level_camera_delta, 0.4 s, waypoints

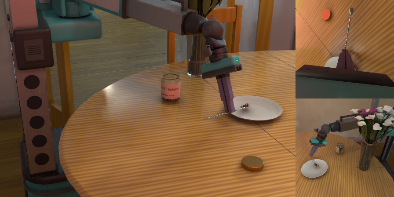R 268 631 1277, 20 88 -44, -73 43 52, 3. Camera 686, 0 42 91, 100 1 0

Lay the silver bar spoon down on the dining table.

R506488488487497494498
